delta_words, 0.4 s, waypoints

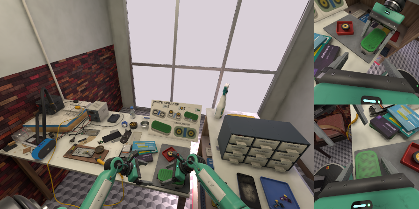R 54 755 468, -67 73 15, 22 0 97, 88. L -53 717 453, 73 65 22, 29 1 -96, 110. Base. Camera 812, 0 52 85, 100 0 0

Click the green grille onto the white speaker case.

R right 4 up 13 tipaway 0 L right 0 tipaway 0 B500500500
